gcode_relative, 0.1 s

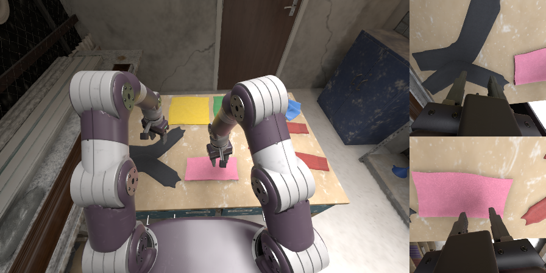R 412 -66 913, 0 -7 -100, 27 -96 7, 46. L 491 205 977, 3 8 -100, -40 -91 -8, 46. Base. Head 0 52. Camera 18 1 1598, 62 0 -79, 0 -100 0

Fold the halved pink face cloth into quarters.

T1 G91 G1 X-0.5 Y5.8 Z-2.2 A0.6 B-0.4 C-3.9 S45.7
T2 G91 G1 X1.7 Y1.1 Z1.2 A-1.1 B0.4 C3.0 S45.9
